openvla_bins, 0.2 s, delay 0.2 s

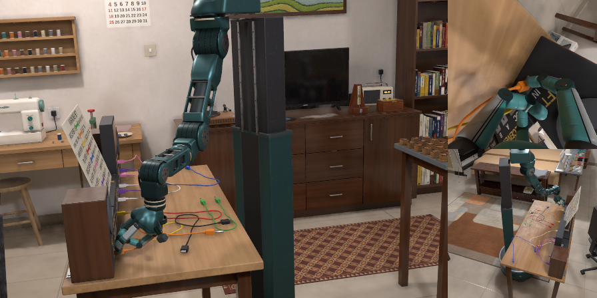R -284 284 1421, -64 77 8, -76 -61 -25, 29, tips 0 29 106, 16 9 147, -18 11 148. Base. Camera 628, -5 -97 -23

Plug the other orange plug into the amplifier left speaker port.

128 128 128 128 128 128 69 128 128 129 125 126 132 133 126 132 128 128 128
